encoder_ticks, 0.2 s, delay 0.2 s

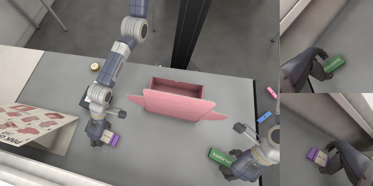R joints 4 48 7 35 -6 -41 1, 718 -272 44, 7 -1 -100, 98 -16 8, 64, tips 15 8 124, 24 87 125, 6 86 125, -10 40 66, -21 40 59. L joints 24 55 -50 34 54 -50 -23, 678 250 43, -8 -1 -100, -94 32 8, 55, tips 15 -12 124, 24 -82 125, 6 -82 125, -10 -41 67, -22 -39 59. Torso joints 658. Base. Camera 713 -28 682, -34 -21 -92, -28 95 -11
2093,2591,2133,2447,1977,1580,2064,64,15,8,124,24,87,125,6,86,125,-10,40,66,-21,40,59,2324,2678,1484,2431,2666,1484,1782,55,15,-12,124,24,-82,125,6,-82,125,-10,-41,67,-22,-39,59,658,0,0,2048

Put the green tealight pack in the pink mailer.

2100,2610,2131,2351,1968,1658,2073,63,15,8,124,24,86,125,7,87,125,-10,41,66,-21,40,59,2300,2669,1486,2366,2700,1533,1729,53,15,-13,124,24,-81,125,6,-81,125,-10,-41,66,-21,-39,59,658,0,0,2048
